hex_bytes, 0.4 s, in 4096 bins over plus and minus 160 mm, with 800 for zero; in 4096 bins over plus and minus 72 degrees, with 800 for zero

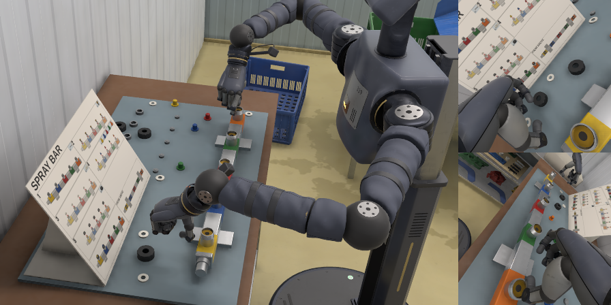R 72 949 1588, 0 100 0, -22 0 -98, 27, tips 16 18 109, 16 75 109, 6 44 74, -10 40 66, -22 39 60. L -76 965 1045, 0 100 0, 88 0 -47, 20, tips 17 -23 106, 17 -72 108, 7 -43 74, -10 -40 66, -22 -39 59. Camera 1063, 3 57 82, 100 -5 0

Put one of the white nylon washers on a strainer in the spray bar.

8067FF685800800801C9D8058327DF8057C97E880080080080180D7FB80080080050C6C7B22800800801CA9800800800800800800800800800800800800800800800
